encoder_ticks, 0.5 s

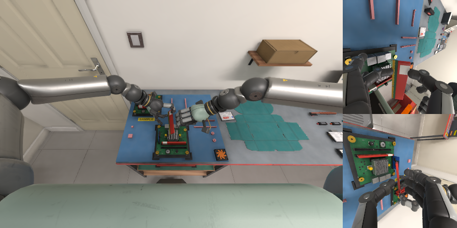R joints 96 58 -107 129 -36 10 65, 416 -48 219, 0 70 -71, -13 71 70, 20, tips 0 -20 145, 23 18 146, 0 18 147, -23 18 146. L joints 89 44 -106 109 -33 13 -114, 501 7 168, 1 -70 -71, -1 -71 70, 28, tips 0 25 129, 23 -78 144, 0 -21 131, -23 -79 144. Torso joints 774. Base. Head 0 54. Camera 128 -1 691, 58 0 -81, 0 -100 0
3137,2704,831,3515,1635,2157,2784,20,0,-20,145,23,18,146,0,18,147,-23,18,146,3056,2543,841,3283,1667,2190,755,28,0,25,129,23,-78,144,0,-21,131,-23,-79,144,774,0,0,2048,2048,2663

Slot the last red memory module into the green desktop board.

3114,2665,812,3501,1665,2119,2779,20,0,-19,145,23,18,146,0,18,147,-23,18,146,3055,2543,841,3283,1668,2190,754,14,0,10,122,23,-78,144,0,4,115,-23,-79,144,775,0,0,2048,2047,2663
